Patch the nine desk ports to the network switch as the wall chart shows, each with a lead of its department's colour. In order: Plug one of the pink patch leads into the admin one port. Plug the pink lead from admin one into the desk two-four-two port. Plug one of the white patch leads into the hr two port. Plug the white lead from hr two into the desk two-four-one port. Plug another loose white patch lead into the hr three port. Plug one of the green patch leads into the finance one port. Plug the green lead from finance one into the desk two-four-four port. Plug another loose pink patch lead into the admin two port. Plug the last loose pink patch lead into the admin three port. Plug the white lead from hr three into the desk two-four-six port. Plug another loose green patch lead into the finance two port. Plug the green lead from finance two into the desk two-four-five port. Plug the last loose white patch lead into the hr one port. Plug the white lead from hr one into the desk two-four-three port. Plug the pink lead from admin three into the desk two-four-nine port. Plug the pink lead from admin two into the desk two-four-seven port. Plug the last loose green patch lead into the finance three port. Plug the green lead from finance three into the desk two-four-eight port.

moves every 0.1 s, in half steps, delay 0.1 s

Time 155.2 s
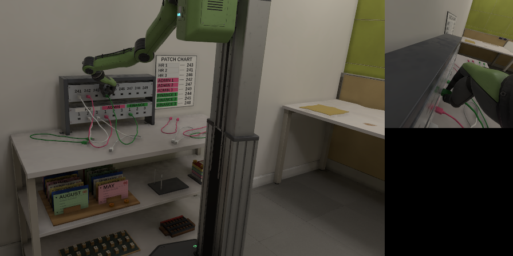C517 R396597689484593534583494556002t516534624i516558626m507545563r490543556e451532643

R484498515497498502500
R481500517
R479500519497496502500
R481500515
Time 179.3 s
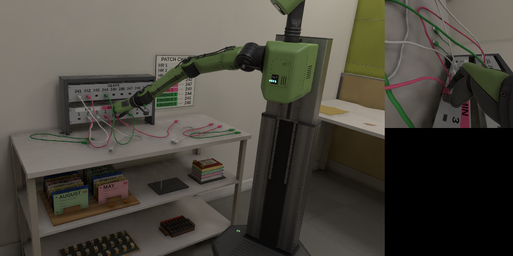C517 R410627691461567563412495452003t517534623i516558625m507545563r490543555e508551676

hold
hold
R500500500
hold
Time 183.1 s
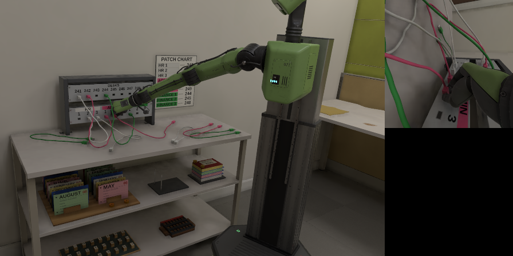C517 R405627697451562562421498439002t519535623i516559625m507545563r490543555e509561672

R504502496t500499500i499500500
R504502496t500498500i499501500
R502500498500500500500t500496500i500501499
R502500498t500495500i500502499
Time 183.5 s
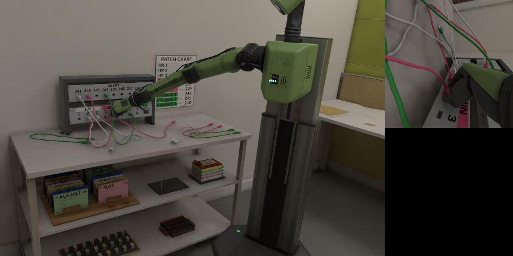C517 R406627697453563562420500440005t518533623i515562626m507545563r490543555e509558674

R500500498t499495501i500503500m500498503r500498504
R500498498t498495501i500506500m500499504r500497506
R502490496500500498500t498495501m500499507r500497507
R506482494498502496500t498497500m500500506r500499506
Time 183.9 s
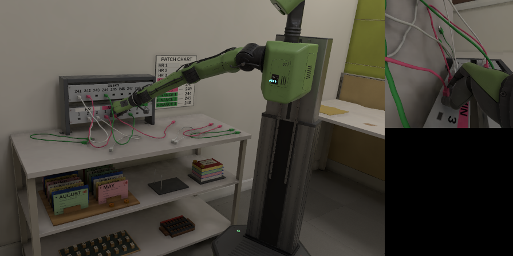C517 R406627697453563562421500439012t517528624i516566625m507544566r490541559e509558674

R508476494498504494500m500500506r500500504
R512478491500506492500t499499500m500499503r500500503
R514480491502508492500m499500502
R516486491506512494500m499500501r500500501
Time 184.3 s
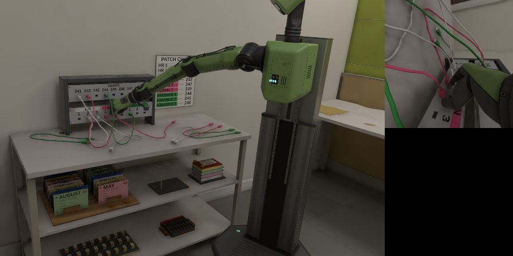C517 R407623695456565562419502441016t516525624i516569625m507543573r490540565e507548676

R520494495512516501500m500501501
R526500497518518509500
R524500501517514511500
hold
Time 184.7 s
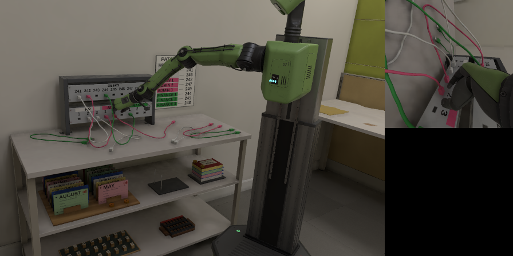C517 R411621694463559571413506450017t515524624i516569625m506543574r490540566e501538672

R504498504504502502500
hold
R502500500
hold
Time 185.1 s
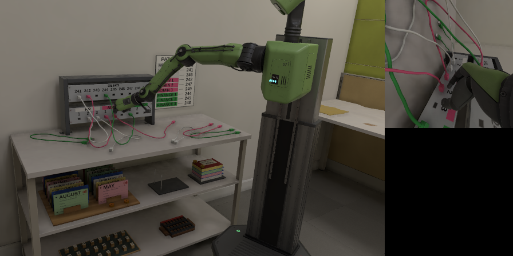C517 R413621695463555575412505453017t515524624i516569625m506544574r490540566e500536670

hold
R496500500496498498500
hold
R510498503506504506500e494494492
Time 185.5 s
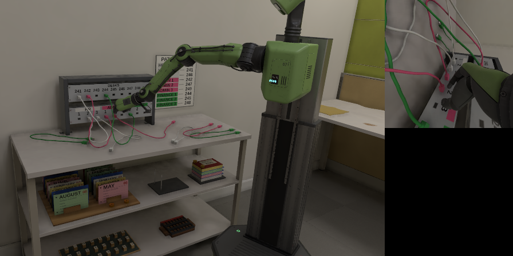C517 R413621695463556574412506453017t515524624i516569625m506544574r490540566e501537670

R530494506519512517500
R546492508525518523500
R561492509523520521500
R578502492517520517500
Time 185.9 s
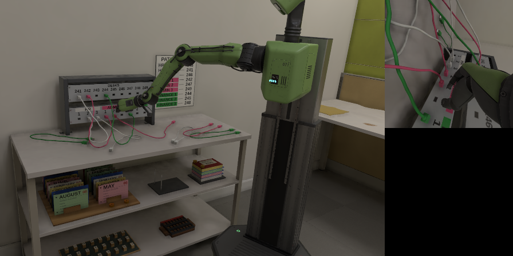C517 R418620696464544582409502459017t515524624i516569625m506544574r490540566e500537670

R589510469509518514500
R591518447500516508500
R593520437492516504500
R593522435488516503500
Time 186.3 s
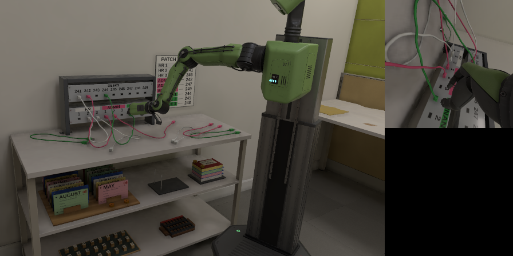C517 R435621691472536589404495472017t515524624i516569625m506544574r490540566e504540675

R595522435484516501500
R593524435480516497500
R589522435478516497500
R579520442480514497500
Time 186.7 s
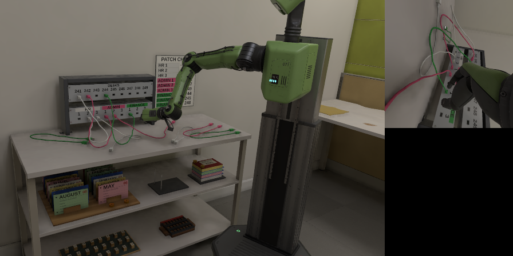C517 R456626677482546587402492483017t515524624i516569625m506544574r490540566e510547680

R570516450482512495500
R554514461486510497500
R538510470488508497500
R521506483
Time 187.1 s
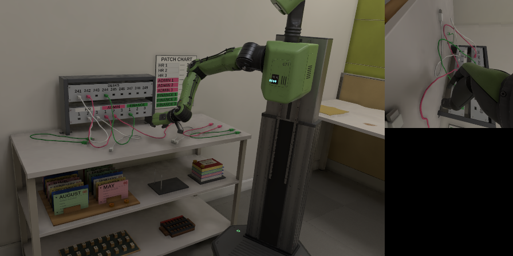C517 R471630666490558581400493493017t515524624i516569625m506544574r490540566e517556683

hold
hold
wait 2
B500500499
B500500493
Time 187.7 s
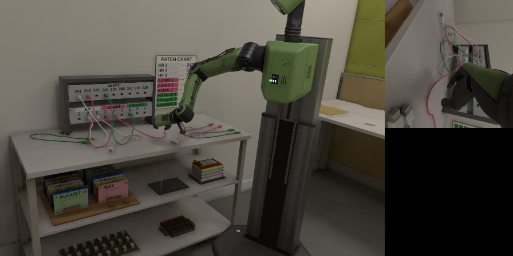C517 R473631663492560580400494495017t515524624i516569625m506544574r490540566e518558683

B500500482
B500500468
R502500502 B500500456
R502500504 B500500445
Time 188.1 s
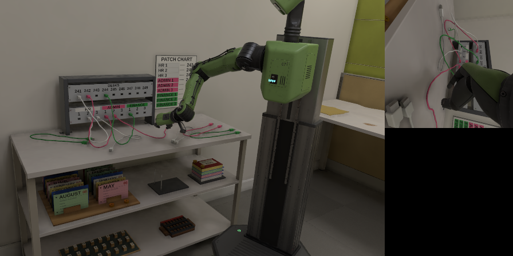C517 R476631670496560580400494500017t515524624i516569625m506544574r490540566e522558688

B500500437
B500500430
B501500425
B501500422
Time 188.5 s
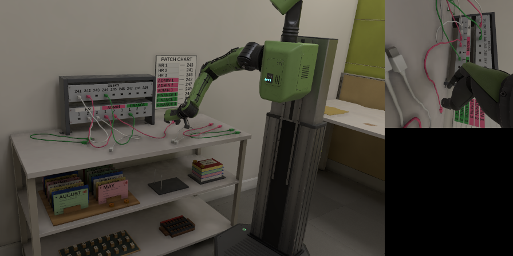C517 R489631694511560579402494518017t515524624i516569625m506544574r490540566e537558703

B501500421
B501500422
B501500427
B501500434
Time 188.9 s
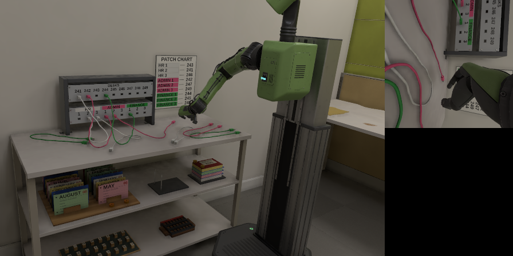C517 R514631724530560574410494542017t515524624i516569625m506544574r490540566e566558721

B501500443
B501500454
B500500465
B500500478
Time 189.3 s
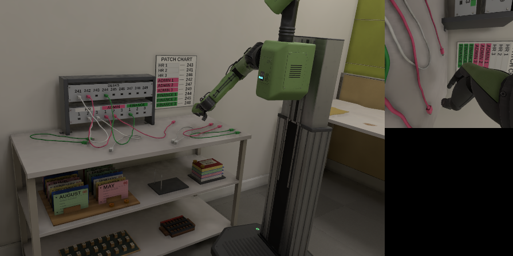C517 R533631738542560568417494556017t515524624i516569625m506544574r490540566e582558727

R499498498
R497498497
hold
hold
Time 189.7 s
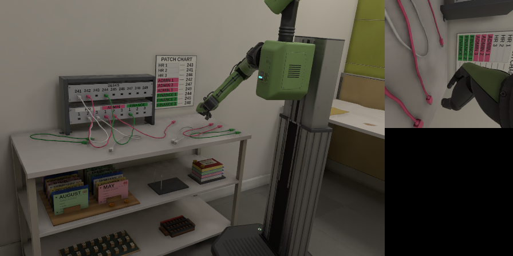C517 R536631740543560567419494558017t515524624i516569625m506544574r490540566e584558728

hold
hold
R508512509
R517524520497502500500
